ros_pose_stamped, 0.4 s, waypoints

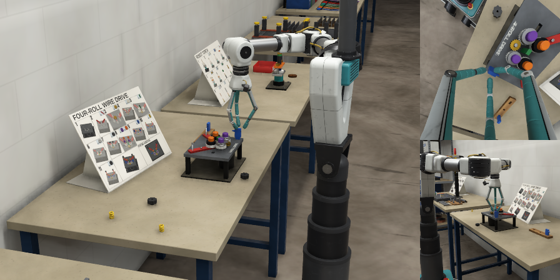R 425 -232 149, 0 0 -100, 99 13 0, 23, tips 0 -18 200, 15 9 199, -15 9 200. Base. Camera -435 1847 927, 40 -85 -35, -90 -43 -1
pose: {position: {x: 0.4249, y: -0.2317, z: 0.1486}, orientation: {x: 0.659, y: 0.752, z: 0.001, w: 0.001}}
gripper: {position: 0.0226}
thumb: {thumb_x: 0.0000, thumb_y: -0.0178, thumb_z: 0.1999}
index: {index_x: 0.0153, index_y: 0.0088, index_z: 0.1995}
middle: {middle_x: -0.0153, middle_y: 0.0087, middle_z: 0.1996}
base: {forward: 0.0000, left: 0.0000, turn_left: 0.000}

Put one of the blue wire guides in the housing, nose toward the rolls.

pose: {position: {x: 0.4255, y: -0.2317, z: 0.1326}, orientation: {x: 0.657, y: 0.754, z: -0.001, w: 0.004}}
gripper: {position: 0.0227}
thumb: {thumb_x: 0.0000, thumb_y: -0.0177, thumb_z: 0.1999}
index: {index_x: 0.0152, index_y: 0.0087, index_z: 0.1995}
middle: {middle_x: -0.0154, middle_y: 0.0085, middle_z: 0.1997}
base: {forward: 0.0000, left: -0.0003, turn_left: 0.000}
